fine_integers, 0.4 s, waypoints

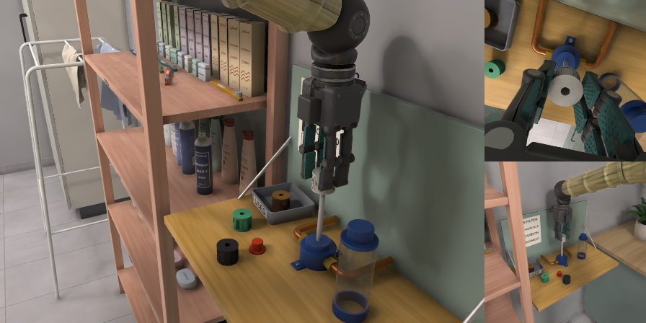R 857 -499 175, 0 0 -100, -11 -99 0, 35. Camera 403 -951 482, 50 76 -42, 84 -55 0
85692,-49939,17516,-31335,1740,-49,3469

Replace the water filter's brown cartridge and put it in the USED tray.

85628,-49965,12618,-31348,1735,-87,0
